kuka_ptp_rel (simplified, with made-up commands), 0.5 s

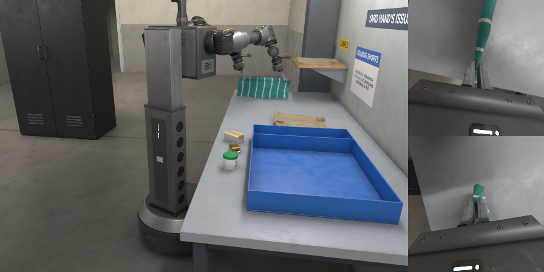R joints 96 14 -116 45 -74 -5 7, 736 -342 968, 28 -35 -89, -89 -44 -10, 9. L joints 104 -8 -119 73 -45 9 -67, 610 -98 968, 25 -29 -92, -89 -44 -10, 8. Torso joints 750. Base. Camera -1432 -1216 1359, 76 55 -34, 58 -81 0

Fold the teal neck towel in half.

R: GRIP(4.1)
L: PTP_REL {A1 0.00, A2 -0.07, A3 -0.01, A4 -0.07, A5 -0.01, A6 0.03, A7 0.00}
L: GRIP(7.3)
